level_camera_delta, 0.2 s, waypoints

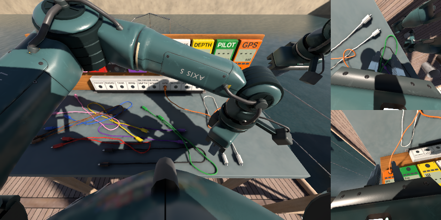R 369 228 394, 0 86 50, -100 0 -1, 31. L 152 330 170, 0 100 1, -74 1 -68, 31. Base. Head 0 46. Camera 440, 0 72 70, 100 0 0

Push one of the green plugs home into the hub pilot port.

L485499515502500502500 B500500500
